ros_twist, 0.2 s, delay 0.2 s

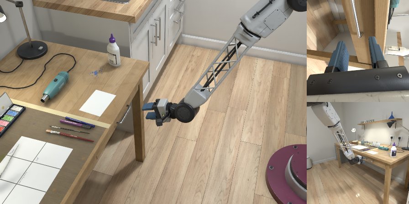R 903 408 71, 95 3 -32, 32 0 95, 41. Camera 508 1448 1148, 24 -70 -68, -95 -33 -1

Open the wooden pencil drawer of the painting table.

twist: {linear: {x: 0.015, y: -0.004, z: -0.007}, angular: {x: 0.01, y: 0.00, z: -0.02}}
gripper: {position: 0.041}
